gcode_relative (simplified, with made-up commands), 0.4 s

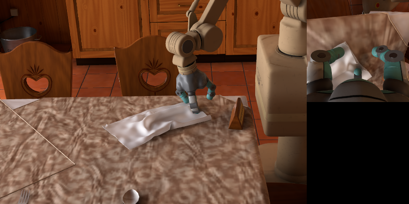R 420 338 795, -23 -9 -97, -80 58 13, 71, tips 0 -44 119, 40 23 119, -41 24 119. Camera 424 1849 1603, 8 -88 -47, -100 -7 -5

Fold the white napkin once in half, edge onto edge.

G91 G1 X-4.8 Y3.2 Z0.5 A0.7 B-1.4 C-0.1 S90.7
M100 (thumb) 0.0 -7.8 0.6
M100 (index) 2.7 1.4 0.1
M100 (middle) -6.7 4.2 -0.3
